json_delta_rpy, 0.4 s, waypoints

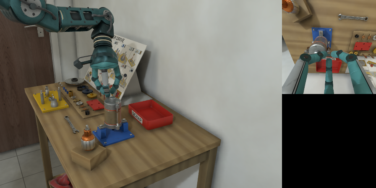R 569 65 160, 9 1 -100, 51 86 5, 14, tips 0 -15 152, 14 8 152, -13 8 153. Base. Camera 187 -659 494, 54 75 -39, 81 -58 2

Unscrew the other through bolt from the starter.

{"arm": {"position": {"x": -0.6, "y": -1.6, "z": 0.5}, "rotation": {"roll": 0.1, "pitch": 0.5, "yaw": -5.4}, "thumb": {"thumb_x": 0.0, "thumb_y": 0.3, "thumb_z": -0.2}, "index": {"index_x": -0.5, "index_y": 0.0, "index_z": -0.1}, "middle": {"middle_x": 0.5, "middle_y": 0.0, "middle_z": -0.1}}}
